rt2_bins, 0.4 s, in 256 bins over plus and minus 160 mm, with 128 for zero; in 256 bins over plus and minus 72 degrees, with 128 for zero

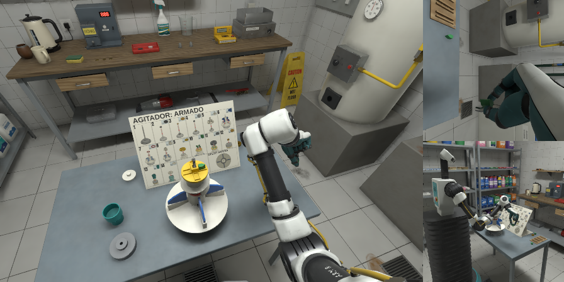R 413 -432 229, -38 -32 -87, 74 -67 -7, 1, tips 15 34 124, 16 56 126, 7 45 63, -10 43 56, -22 42 51. Base. Head -18 42. Camera 88 -30 733, 68 -23 -70, -31 -95 1

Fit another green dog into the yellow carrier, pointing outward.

0 134 141 144 128 127 138 254 128 128 128 128 128 128 128 128 128 128 128 128 128 128 128 128 128 128 128 128
